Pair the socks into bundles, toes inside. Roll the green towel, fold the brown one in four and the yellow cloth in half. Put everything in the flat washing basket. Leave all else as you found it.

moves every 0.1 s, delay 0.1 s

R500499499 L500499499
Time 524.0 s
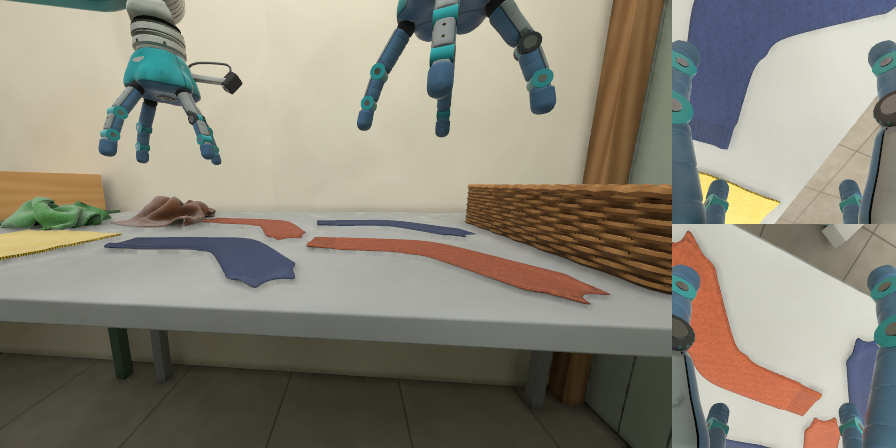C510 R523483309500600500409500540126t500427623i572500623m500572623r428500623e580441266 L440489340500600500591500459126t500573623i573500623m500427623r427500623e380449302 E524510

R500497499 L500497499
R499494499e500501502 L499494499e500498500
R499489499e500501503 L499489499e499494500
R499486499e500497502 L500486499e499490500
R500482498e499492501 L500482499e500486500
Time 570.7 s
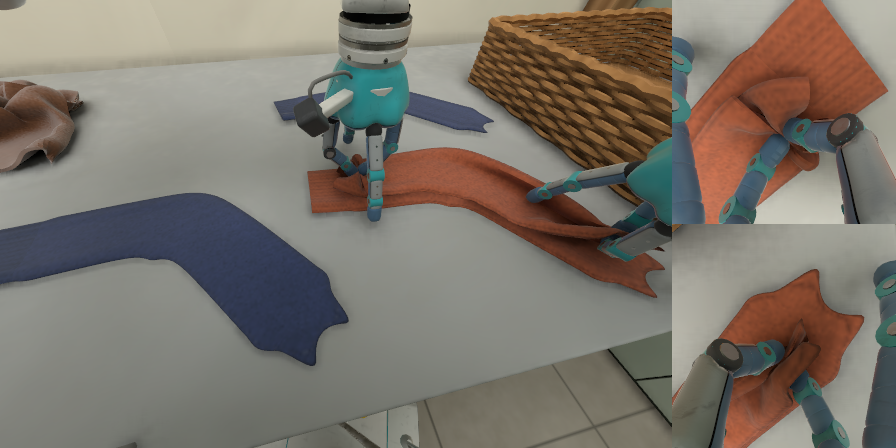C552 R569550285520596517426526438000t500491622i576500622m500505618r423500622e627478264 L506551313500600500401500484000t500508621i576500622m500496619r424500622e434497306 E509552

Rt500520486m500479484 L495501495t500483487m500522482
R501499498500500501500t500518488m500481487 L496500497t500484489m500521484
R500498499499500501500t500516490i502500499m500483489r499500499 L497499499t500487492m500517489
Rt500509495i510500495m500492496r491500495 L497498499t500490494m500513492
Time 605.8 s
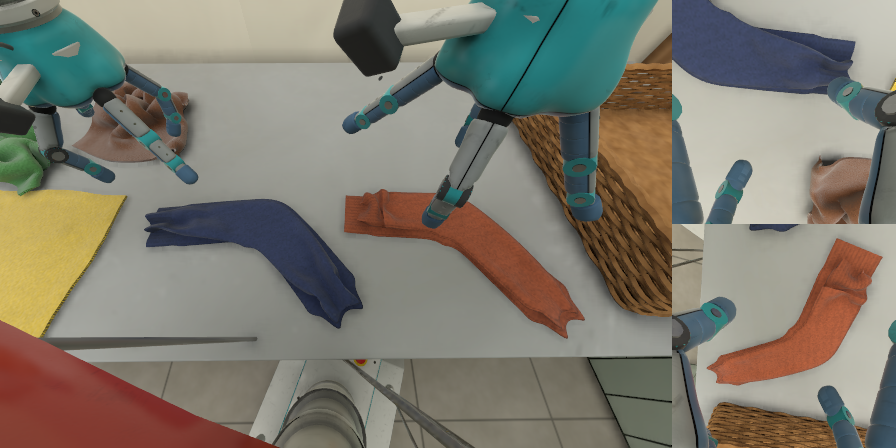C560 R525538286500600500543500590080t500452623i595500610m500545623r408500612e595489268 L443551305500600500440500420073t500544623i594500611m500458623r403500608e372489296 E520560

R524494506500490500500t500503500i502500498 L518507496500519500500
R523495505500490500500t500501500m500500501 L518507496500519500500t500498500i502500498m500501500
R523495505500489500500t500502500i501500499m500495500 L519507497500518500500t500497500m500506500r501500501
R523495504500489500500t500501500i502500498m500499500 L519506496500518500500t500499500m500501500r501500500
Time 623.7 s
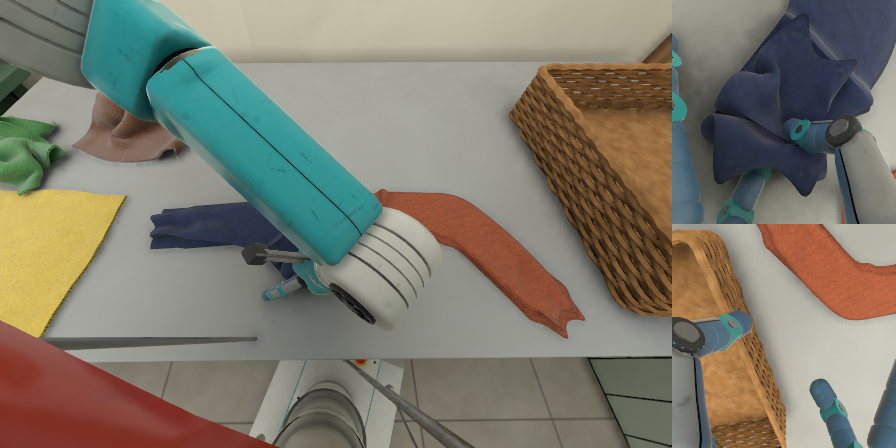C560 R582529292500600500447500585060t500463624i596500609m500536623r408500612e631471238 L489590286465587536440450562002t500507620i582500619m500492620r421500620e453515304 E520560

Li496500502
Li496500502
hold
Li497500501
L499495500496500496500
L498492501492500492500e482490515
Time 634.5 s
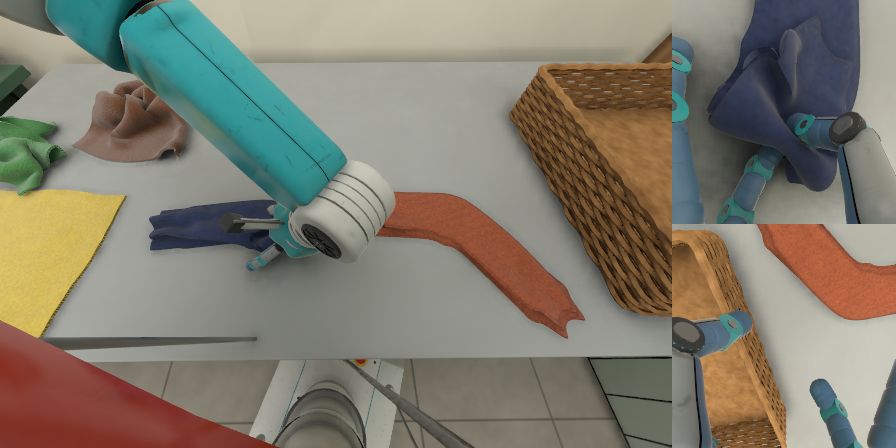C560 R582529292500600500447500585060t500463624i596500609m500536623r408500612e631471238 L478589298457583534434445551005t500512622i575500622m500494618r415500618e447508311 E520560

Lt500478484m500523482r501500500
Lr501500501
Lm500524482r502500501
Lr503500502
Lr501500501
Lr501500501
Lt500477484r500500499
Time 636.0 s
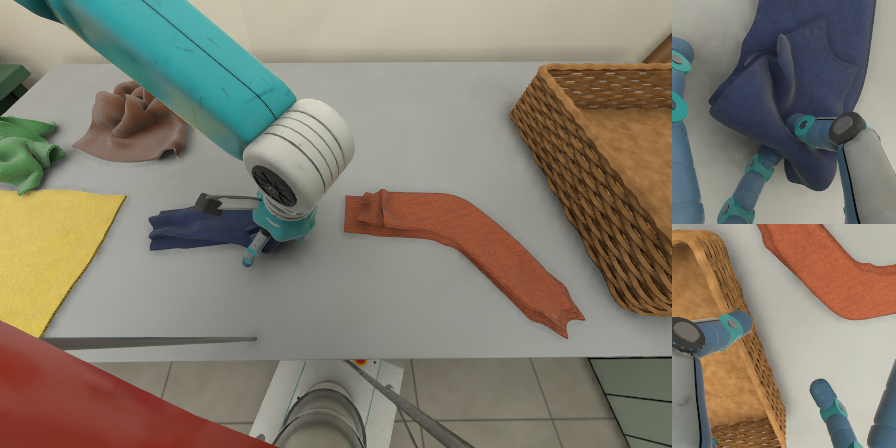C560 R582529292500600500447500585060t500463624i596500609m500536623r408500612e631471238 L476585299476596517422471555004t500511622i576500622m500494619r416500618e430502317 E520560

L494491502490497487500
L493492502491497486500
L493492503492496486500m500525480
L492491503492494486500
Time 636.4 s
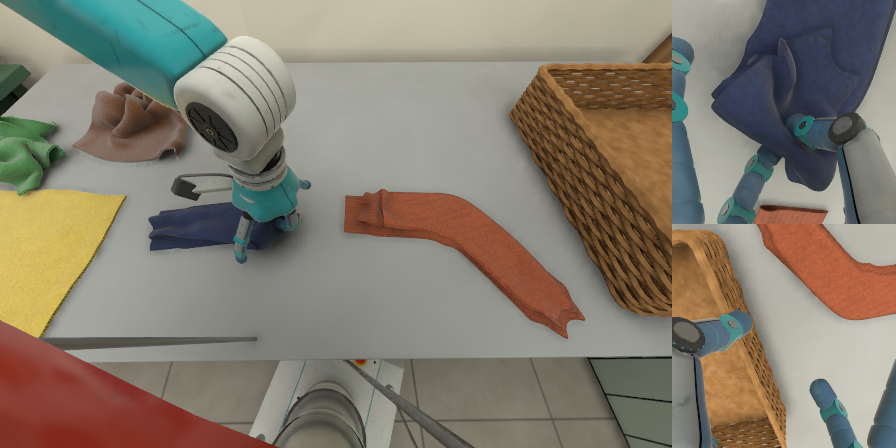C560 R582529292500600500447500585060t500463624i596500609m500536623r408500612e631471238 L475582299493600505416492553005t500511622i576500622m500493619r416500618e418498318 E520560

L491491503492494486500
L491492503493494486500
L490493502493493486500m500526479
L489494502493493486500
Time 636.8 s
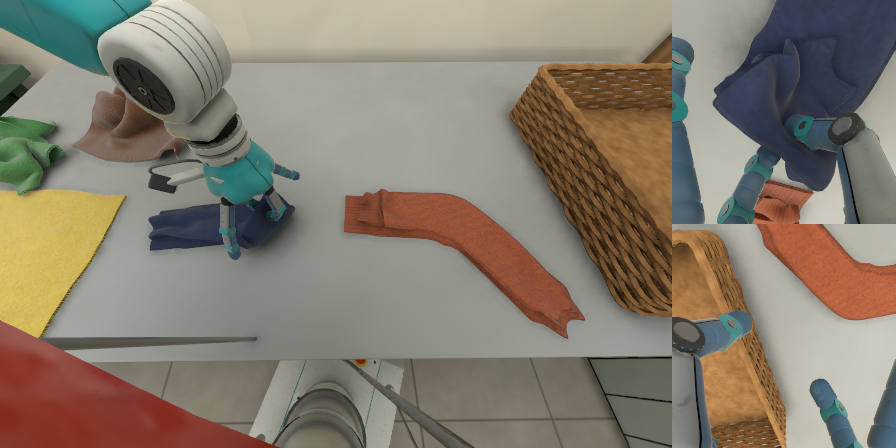C560 R582529292500600500447500585060t500463624i596500609m500536623r408500612e631471238 L472579301514599494412515545005t500511622i576500622m500493620r416500618e403494316 E520560

L489495502493493486500
L489497503493493486500
L489498503494493486500
L489499502496493487500
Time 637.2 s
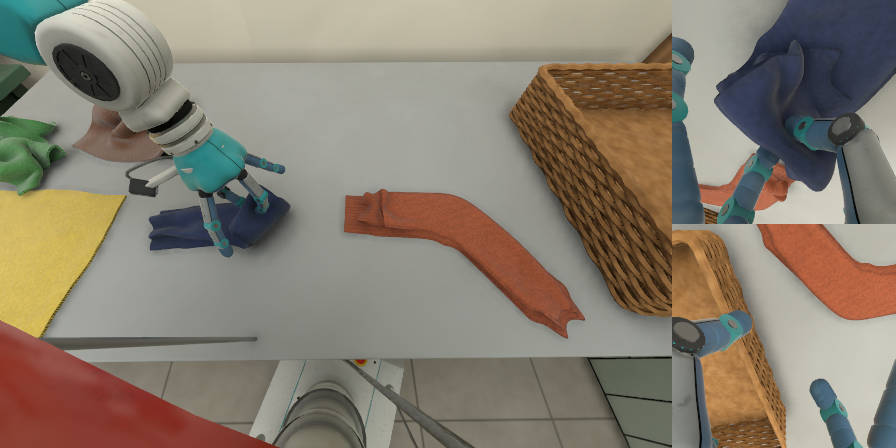C560 R582529292500600500447500585060t500463624i596500609m500536623r408500612e631471238 L467577302538592487414540531005t500510622i576500622m500492620r416500618e386489309 E520560

L489500501497493487500m500527478
L489501500497493487500
L488501500496493487500
L489500500496493487500
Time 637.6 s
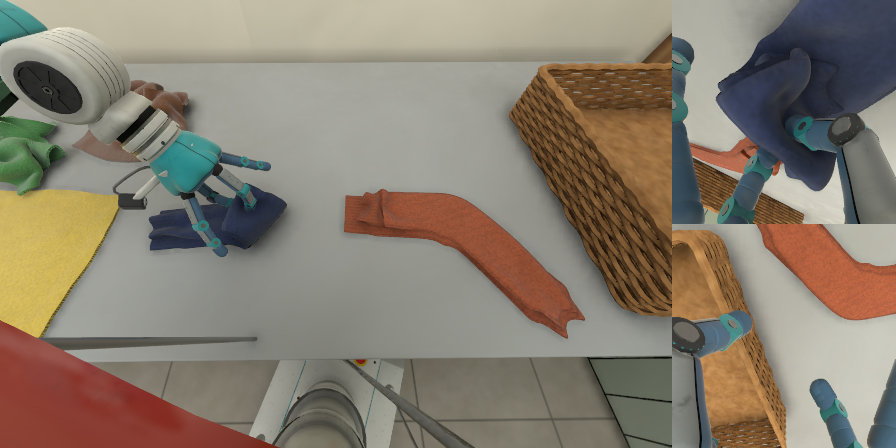C560 R582529292500600500447500585060t500463624i596500609m500536623r408500612e631471238 L463578303556582487421557520005t500510622i576500622m500492620r416500618e379486304 E520560

L491500501497494488500
L492501501498494490500
L492501500498494491500
L490502498498494491500
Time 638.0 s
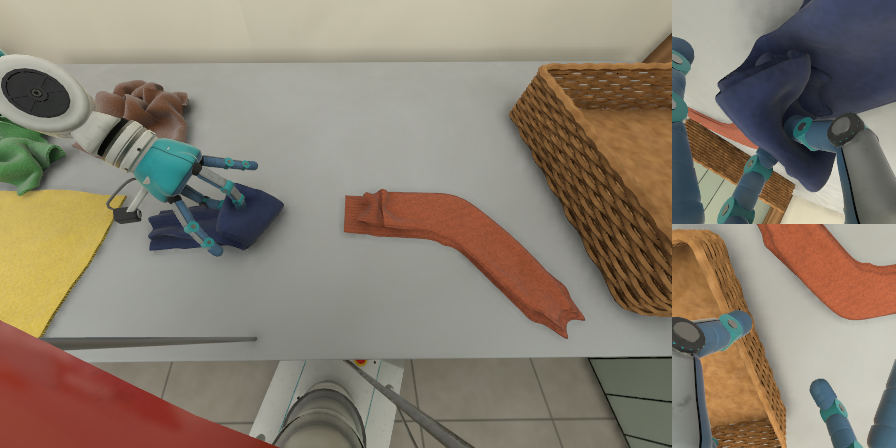C560 R582529292500600500447500585060t500463624i596500609m500536623r408500612e631471238 L460578304569572490429570510004t500510621i576500622m500492620r416500618e373488297 E520560

L489503499499493492500
L490505499500493492500
L490507499500493492500
L489509498500492492500
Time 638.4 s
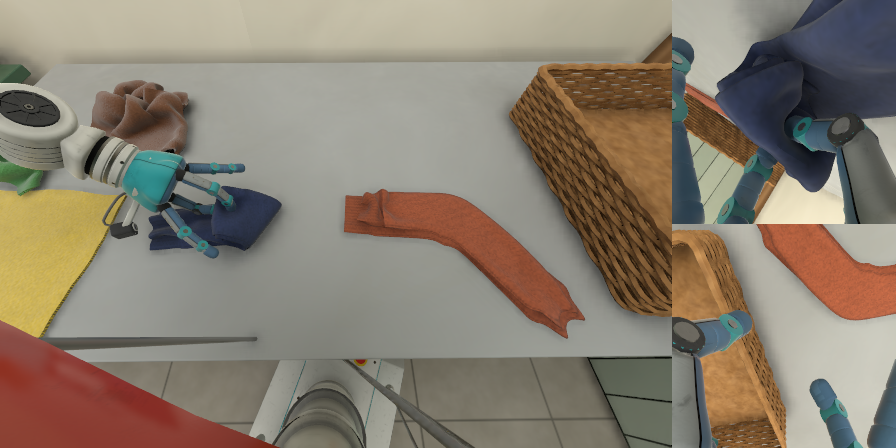C560 R582529292500600500447500585060t500463624i596500609m500536623r408500612e631471238 L455581304578563497437578502004t500510621i576500622m500492621r416500618e366498281 E520560

L490509499500492493500
L494505499
L498501499500499498500
L500499500
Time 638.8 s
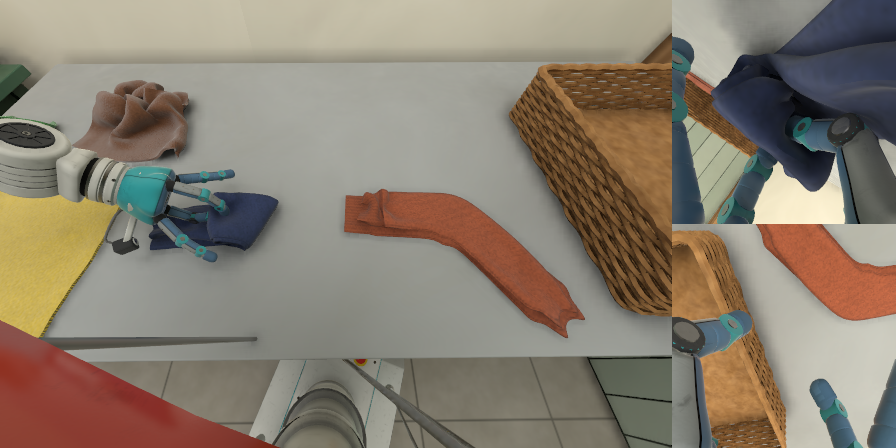C560 R582529292500600500447500585060t500463624i596500609m500536623r408500612e631471238 L452583304582558503443582498004t500510621i576500622m500492621r416500618e365503271 E520560

hold
hold
L501499499t500480486m500526479
L502498500t500482488m500524482
Lt500486492i505500498m500518488r496500497
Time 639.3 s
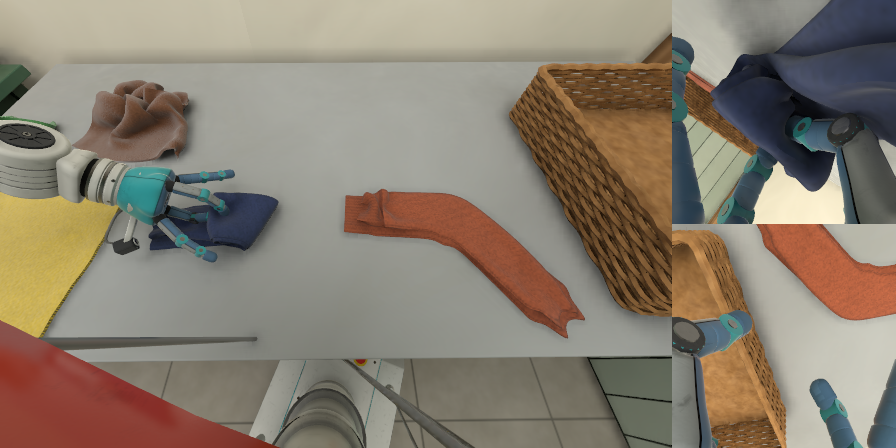C560 R582529292500600500447500585060t500463624i596500609m500536623r408500612e631471238 L452583304582557503443582498004t500510621i576500622m500492621r416500618e365504271 E520560

Lt500498498i514500492m500503497r493500495
L500497499t500506501i516500491m500492502r488500491
L500496499t500507501i514500491m500491502
L500496500t500511501i510500493m500487502
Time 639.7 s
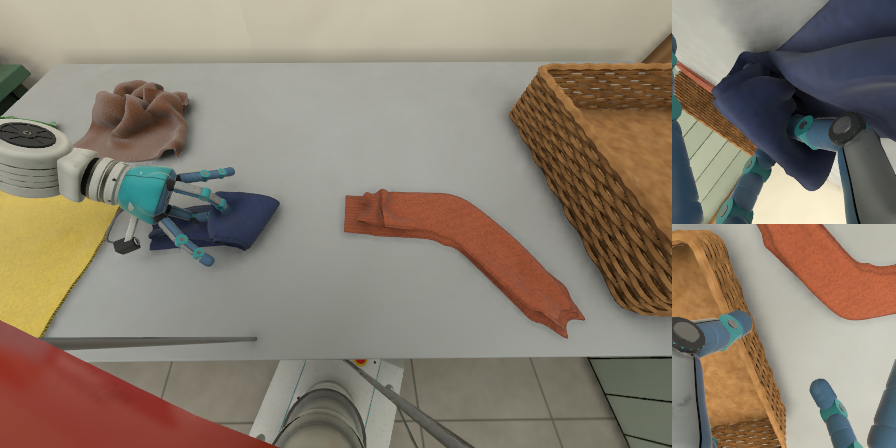C560 R582529292500600500447500585060t500463624i596500609m500536623r408500612e631471238 L453582304582557503443582498012t500513622i589500614m500488622r409500613e365503272 E520560

L500497500t500507501m500492501
L497496500500500501500t500505501m500494501r497500497
L493496499500500502500t500504500i502500498m500496500
L489495499t500503500
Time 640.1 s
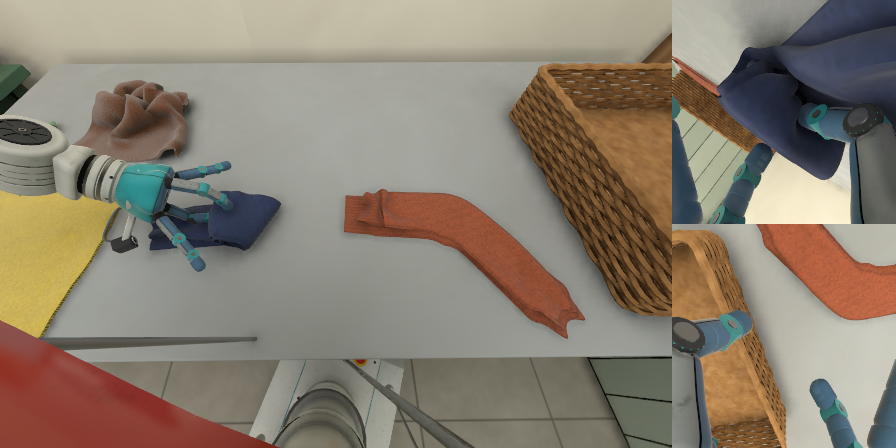C560 R582529292500600500447500585060t500463624i596500609m500536623r408500612e631471238 L452581304581558503442581498031t500522623i595500610m500478623r406500610e364501272 E520560

L487495499500500501500t500503500m500497500r497500497
L488494499500500502500
L492493499500500502500t500503500m500496500
L496492499500500504500i503500497m500497500
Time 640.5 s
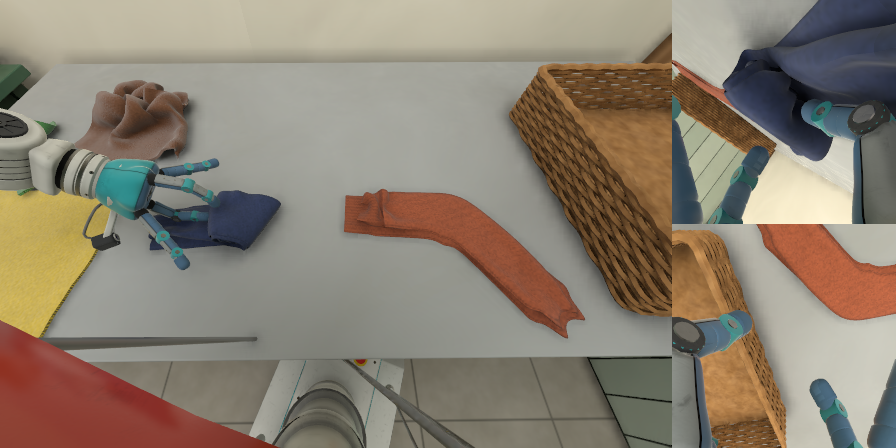C560 R582529292500600500447500585060t500463624i596500609m500536623r408500612e631471238 L448580304580560503440580498036t500525623i594500610m500475623r406500611e362498271 E520560

L499491500500500507500t500503500m500496500
L501489501500500508500
L501489500500500508500t500504500m500496500
L501489499500501509500
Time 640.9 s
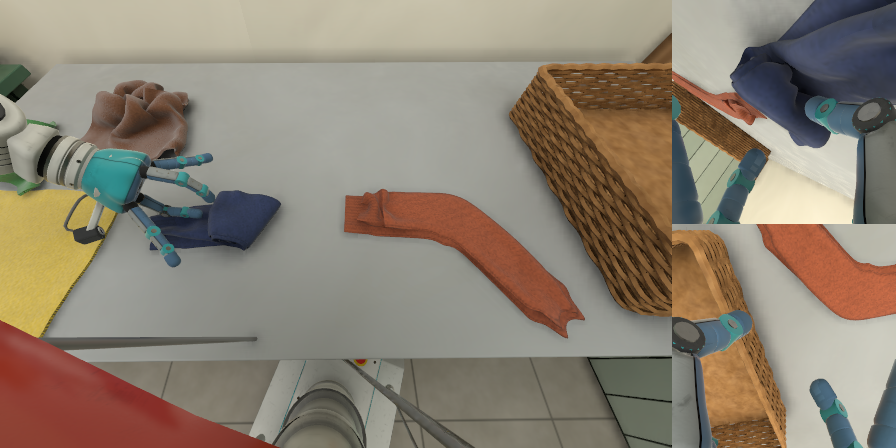C560 R582529292500600500447500585060t500463624i596500609m500536623r408500612e631471238 L447576304573568503432574498044t500528623i595500610m500471623r406500610e362487281 E520560

L500487500500500508500m500498500
L498489502500499505500
Le502491506
L499499498
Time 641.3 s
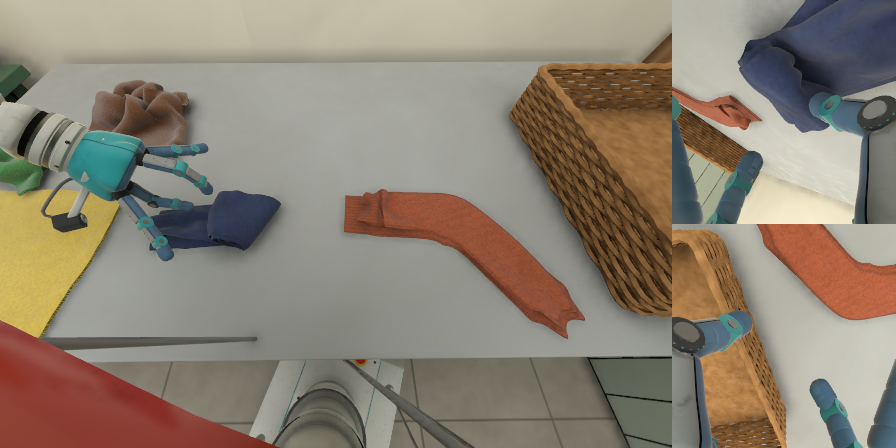C560 R582529292500600500447500585060t500463624i596500609m500536623r408500612e631471238 L447572304567574503426567498049t500531623i595500610m500469623r406500610e366476292 E520560

Le495507491
Le493509487
Le493510486
Le494509487
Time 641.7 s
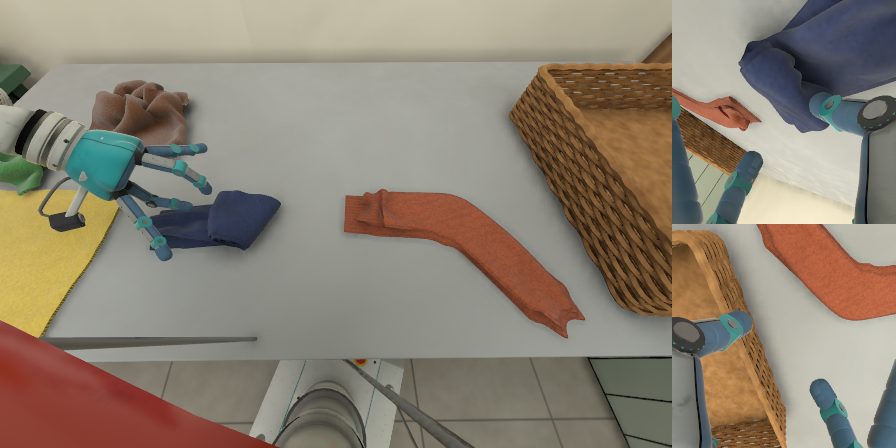C560 R582529291500600500447500585060t500463624i596500609m500536623r408500612e631471238 L447572304567574503426567498049t500531623i595500610m500469623r406500610e364479289 E520560

Le494510486
Le494512484
L501496499500500501500t500502500m500498500
L501490499499500505500
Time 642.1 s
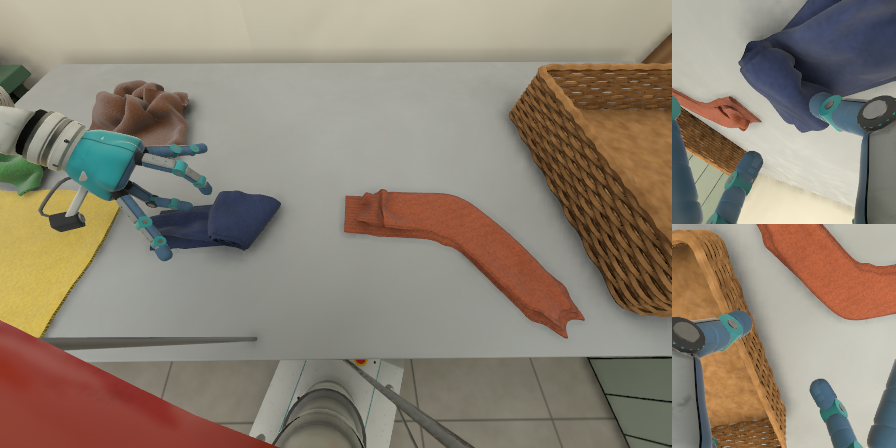C560 R582529292500600500447500585060t500463624i596500609m500536623r408500612e631471238 L447572304567574503426567498049t500531623i595500610m500469623r406500610e362483283 E520560

L501485500500500507500t500503500m500497500
L501483501500500508500e499489503
L500486500500499507500e500492503
hold
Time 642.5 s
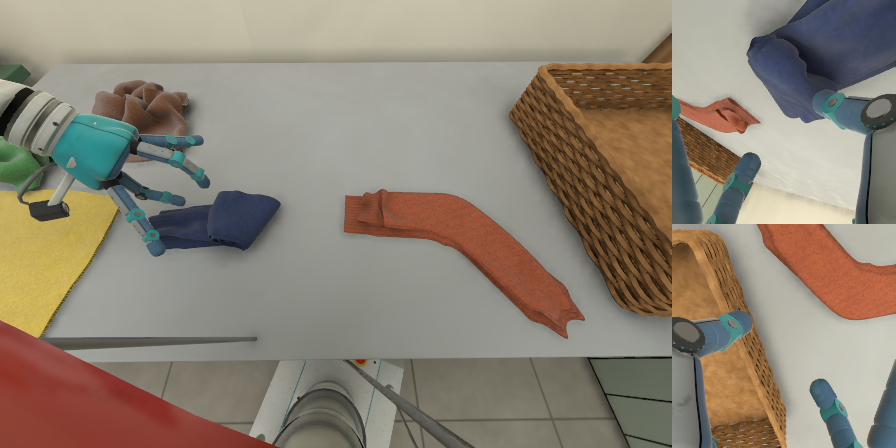C560 R582529292500600500447500585060t500463624i596500609m500536623r408500612e631471238 L447568304560580502420560497055t500534623i595500610m500466623r406500610e361480283 E520560

L500497499500500501500
hold
hold
L510500499500502506500m500499500
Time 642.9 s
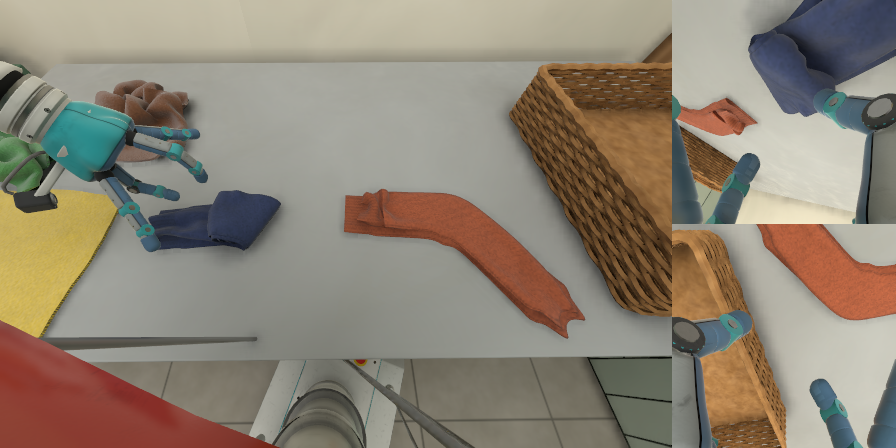C560 R582529292500600500447500585060t500463624i596500609m500536623r408500612e631471238 L447566304557582502418557497056t500535623i595500610m500466623r406500610e361478284 E520560

L520500499501503513500
L523500501501503516500
L522501501501503516500t500501500
L520503500501504516500
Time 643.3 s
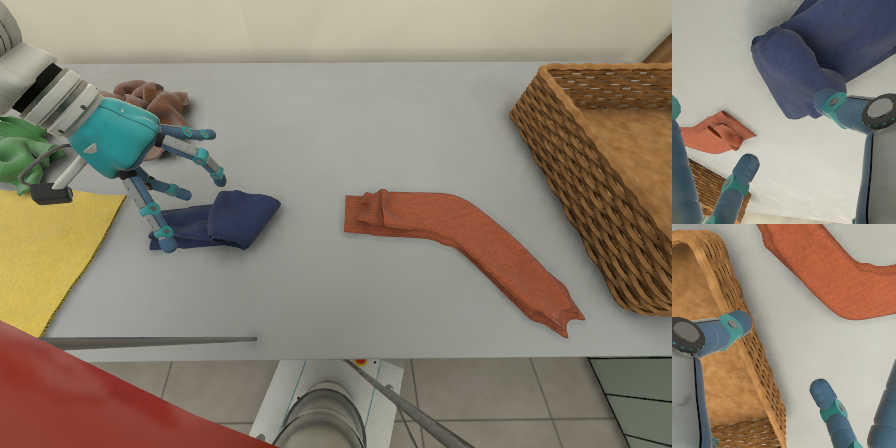C560 R582529292500600500447500585060t500463624i596500609m500536623r408500612e631471238 L454566304541591501409541501057t500535623i595500610m500465623r406500610e369490290 E520560

L519504499501504516500m500499500
L517504500502503516500
L516505500502503516500
L514506499501504516500
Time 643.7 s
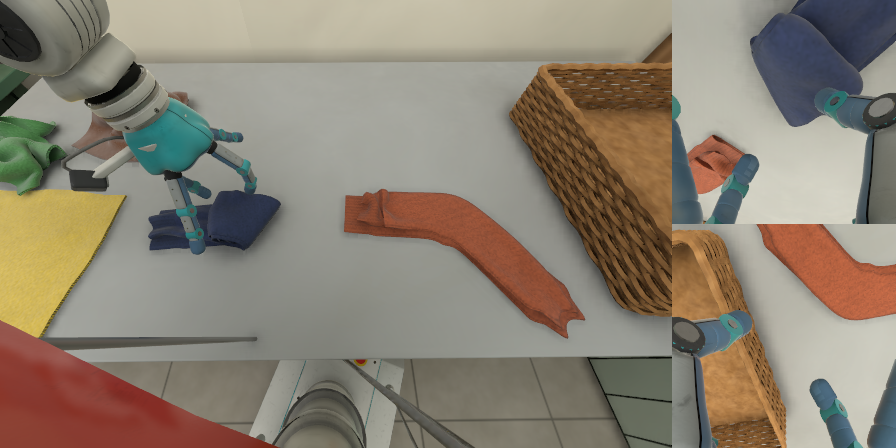C560 R582529292500600500447500585060t500463624i596500609m500536623r408500612e631471238 L461568304522598501403522506058t500536623i595500610m500464623r406500610e379498298 E520560

L512507499501504516500t500501500
L511507499501504516500
L509507499501504516500m500499500
L506507499501503516500
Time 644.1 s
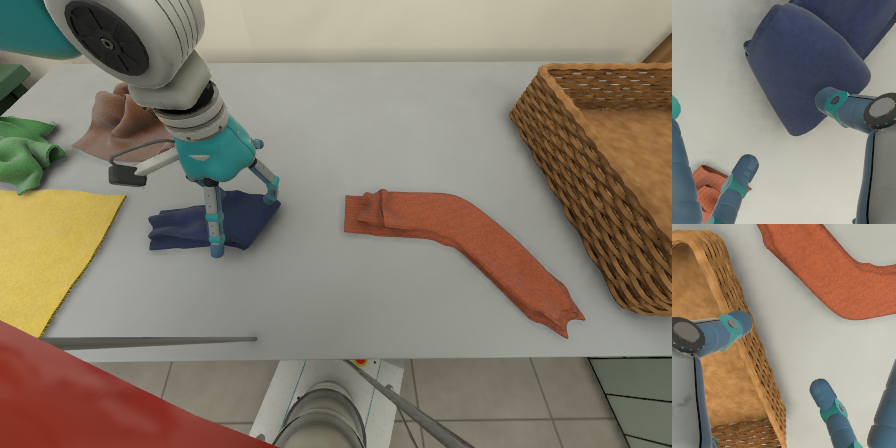C560 R582529292500600500447500585060t500463624i596500609m500536623r408500612e631471238 L466572304498600502401498512059t500536623i595500610m500464623r406500610e395506305 E520560

L504508499501503514500
L502509499501502509500
L500510499
L499511499
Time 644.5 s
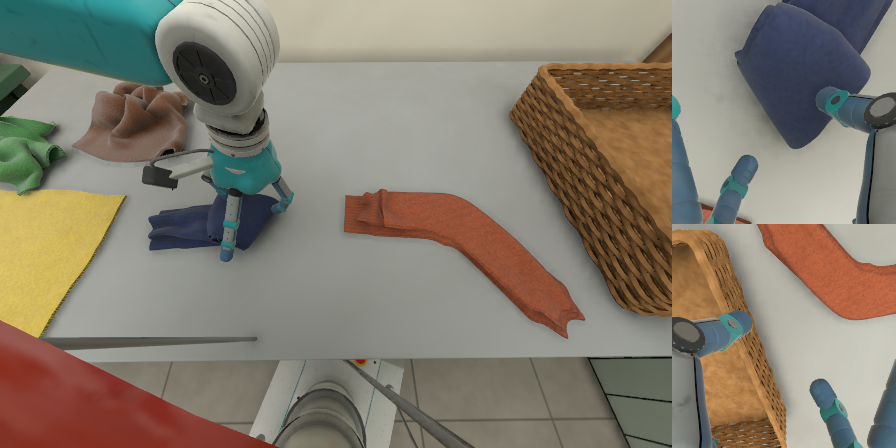C560 R582529292500600500447500585060t500463624i596500609m500536623r408500612e631471238 L467576304479598504404478517060t500536623i595500610m500463623r406500610e408509308 E520560

L499513499
L499515500
L499516500
L498517500
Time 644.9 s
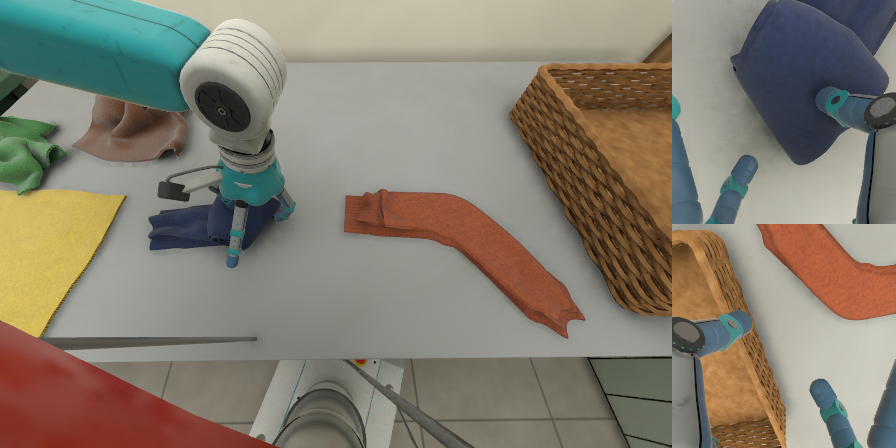C560 R582529292500600500447500585060t500463624i596500609m500536623r408500612e631471238 L467583304478598504404478516060t500536623i595500610m500463623r406500610e409512306 E520560

L497516499t500499500i502500498m500501500r498500498
L496510499t500495499i501500499m500506499r499500499
L497503500501501501500t500496500i502500498m500504500r498500498
L496500500501501502500t500495499i502500499m500506499r498500498
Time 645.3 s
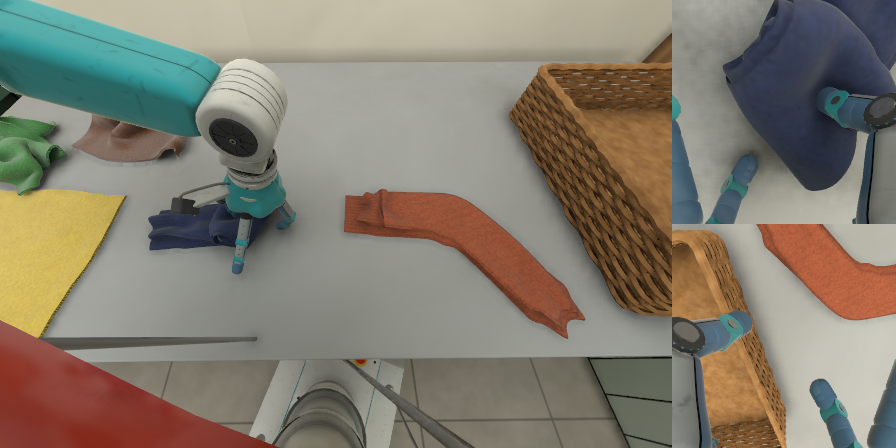C560 R582529292500600500447500585060t500463624i596500609m500536623r408500612e631471238 L466589304478598504404478516057t500535623i594500610m500465623r406500610e409514305 E520560

L497499500500500502500t500489497i499500500m500515496r501500500
L497499501500499502500t500482494i497500503m500525490r503500502
L497499501500500502500t500483494i495500504m500523490r505500504
L497499500501500503500t500503503i503500497m500493504r494500495
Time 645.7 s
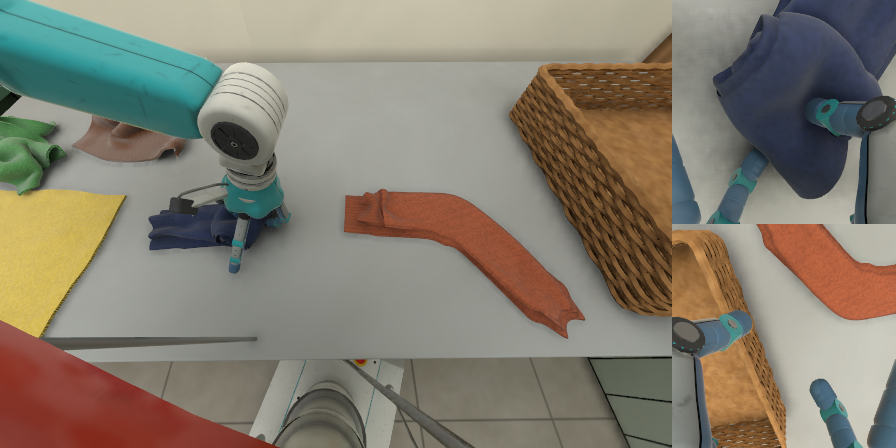C560 R582529292500600500447500585060t500463624i596500609m500536623r408500612e631471238 L464589304475597504405475516023t500521619i593500611m500484617r411500614e409514305 E520560

L498499499501500503500t500505504i503500497m500493506r493500494
L498499499501500503500t500499501i499500500m500502502r496500496
L497500500500500503500t500488495i495500504m500517492r502500502
L497500500500500503500t500487495m500518491r505500504
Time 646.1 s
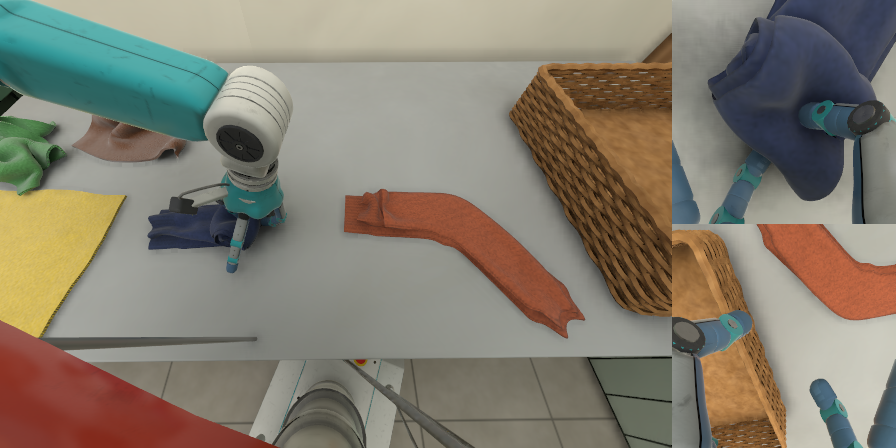C560 R582529292500600500447500585060t500463624i596500609m500536623r408500612e631471238 L463589305471595506406470516022t500520621i593500611m500484620r407500611e411514305 E520560

L497499500501500504500t500492498i495500504m500511496r505500504
L497499500501500505500i494500504m500505499r505500504
L497499500501500505500t500494498i494500504m500507498r506500504
L497500500501500506500t500491496i494500503m500510495r506500504
